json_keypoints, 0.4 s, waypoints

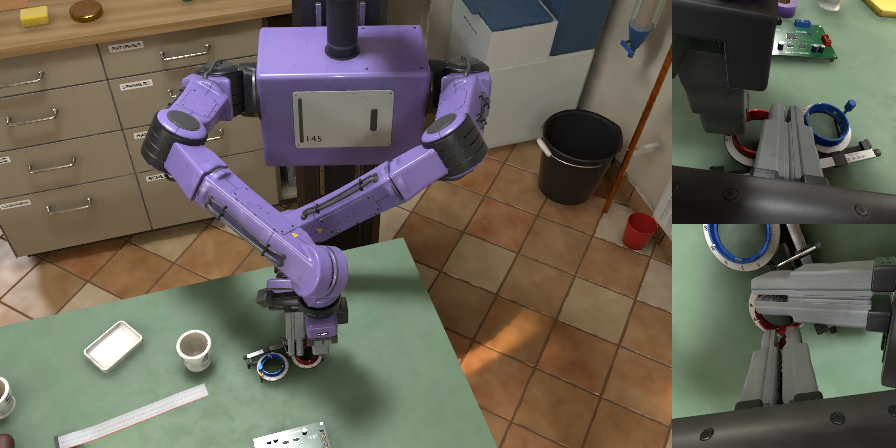R 569 -55 49, 1 0 -100, -99 -10 0, 7. L 571 -98 38, 91 2 -41, 2 -100 1, 3. Base. Camera 1233 -44 1129, -66 2 -75, 3 100 0
{"right": {"points": [568.9, -54.0, 168.6, 583.0, -53.2, 48.6, 556.0, -55.9, 48.5]}, "left": {"points": [461.6, -100.0, 87.0, 571.3, -109.3, 38.0, 570.8, -86.4, 37.9]}, "base": [0.0, 0.0, 0.000]}

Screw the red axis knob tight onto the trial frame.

{"right": {"points": [569.1, -54.3, 168.5, 585.9, -40.7, 48.6, 553.9, -68.1, 48.5]}, "left": {"points": [461.6, -100.1, 86.5, 571.4, -108.0, 37.5, 570.9, -87.8, 37.4]}, "base": [0.1, 0.0, 0.000]}
